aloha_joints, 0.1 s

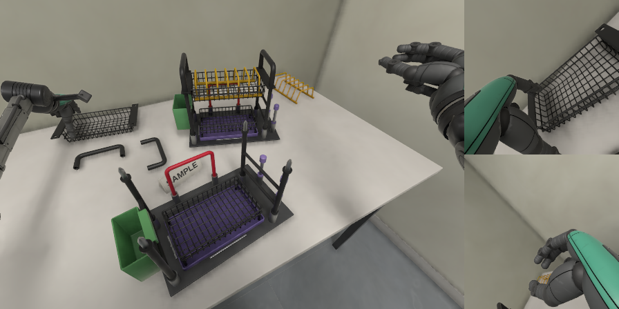R joints 10 40 12 141 4 -53 117, 536 -293 362, 88 48 -6, 48 -86 17, 25, tips 15 27 124, 23 67 125, 6 67 125, -10 40 66, -22 39 59. L joints 61 37 -15 53 18 -56 10, 709 533 100, 13 22 -97, -92 -34 -20, 96, tips 15 12 123, 24 -106 124, 6 -106 126, -10 -40 66, -21 -39 60. Torso joints 197. Base. Head 0 34. Camera 167 0 487, 71 0 -71, 0 -100 0
[1.073, 0.638, -0.267, 0.926, 0.319, -0.975, 0.178, 1.00, 0.015, 0.012, 0.123, 0.024, -0.106, 0.124, 0.006, -0.106, 0.126, -0.010, -0.040, 0.066, -0.021, -0.039, 0.060, 0.177, 0.696, 0.210, 2.459, 0.078, -0.930, 2.042, 0.26, 0.015, 0.027, 0.124, 0.023, 0.067, 0.125, 0.006, 0.067, 0.125, -0.010, 0.040, 0.066, -0.022, 0.039, 0.059, 0.197, 0.000, 0.000, 0.000, 0.000, 0.601]

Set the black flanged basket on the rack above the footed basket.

[1.069, 0.639, -0.267, 0.934, 0.317, -0.978, 0.182, 1.00, 0.015, 0.011, 0.124, 0.024, -0.105, 0.124, 0.006, -0.107, 0.125, -0.010, -0.040, 0.066, -0.021, -0.039, 0.060, 0.172, 0.696, 0.216, 2.458, 0.082, -0.925, 2.042, 0.27, 0.015, 0.027, 0.124, 0.023, 0.066, 0.125, 0.006, 0.067, 0.125, -0.010, 0.040, 0.066, -0.021, 0.039, 0.059, 0.197, 0.002, 0.016, -0.058, -0.001, 0.601]
